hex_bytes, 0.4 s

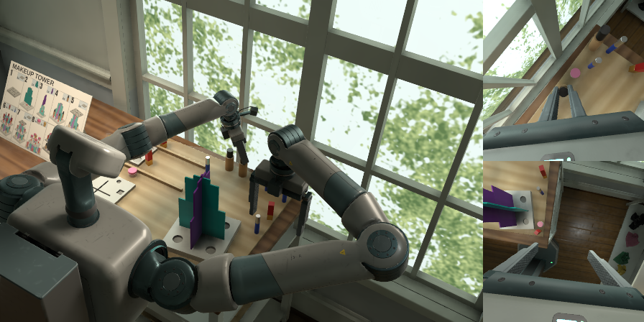R 142 1047 1020, 0 100 0, 86 0 -50, 128. L 69 1276 1551, 28 96 8, 26 0 -97, 22. Base. Camera 1372, 3 64 77, 100 -5 0

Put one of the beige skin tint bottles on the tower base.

8008008008008008000007FC85C6927D17FB885DD0800800800
